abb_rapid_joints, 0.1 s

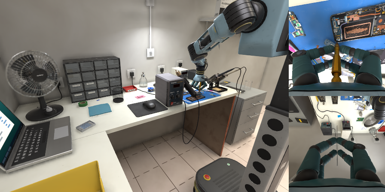R joints 117 68 -101 133 75 -78 -23, 473 -220 1169, 57 0 -82, 0 100 0, 0, tips 19 -7 130, 19 6 130, -19 9 130, -19 -7 131. L joints 57 -3 -91 51 -117 71 140, 463 -38 788, -1 0 -100, 16 99 0, 8, tips 19 12 109, 19 -12 109, -19 -7 109, -19 7 109. Torso joints 784. Base. Camera -331 857 1214, 82 -42 -39, -46 -89 -2
T_ROB_R: MoveAbsJ [116.9,67.9,-101.4,132.7,74.7,-78.3,-23.5], vmax, fine, tool0;
T_ROB_R: g_MoveTo 0.0;
T_ROB_R: Set_thumb [18.5,-7.0,130.5];
T_ROB_R: Set_index [18.6,6.2,130.4];
T_ROB_R: Set_middle [-18.6,8.6,130.5];
T_ROB_R: Set_ring [-18.6,-7.1,130.6];
T_ROB_L: MoveAbsJ [56.6,-2.9,-90.8,51.5,-117.5,70.7,140.2], vmax, fine, tool0;
T_ROB_L: g_MoveTo 8.5;
T_ROB_L: Set_thumb [18.6,12.3,109.1];
T_ROB_L: Set_index [18.6,-12.4,109.3];
T_ROB_L: Set_middle [-18.6,-6.8,109.1];
T_ROB_L: Set_ring [-18.6,7.5,109.1];
Set_torso [783.9];
Set_base [0.0,0.0,0.0];

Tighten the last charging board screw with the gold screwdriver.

T_ROB_R: MoveAbsJ [116.9,67.9,-101.4,132.6,74.7,-78.3,-23.6], vmax, fine, tool0;
T_ROB_R: Set_thumb [18.5,-4.6,129.0];
T_ROB_R: Set_index [18.6,3.1,129.3];
T_ROB_R: Set_middle [-18.6,4.5,128.7];
T_ROB_R: Set_ring [-18.6,-3.0,128.8];
T_ROB_L: MoveAbsJ [57.2,-4.1,-92.7,50.4,-116.1,69.7,123.2], vmax, fine, tool0;
T_ROB_L: g_MoveTo 0.0;
T_ROB_L: Set_thumb [18.6,9.3,107.1];
T_ROB_L: Set_index [18.6,-7.3,106.8];
T_ROB_L: Set_middle [-18.6,-4.9,106.7];
T_ROB_L: Set_ring [-18.6,5.6,106.7];
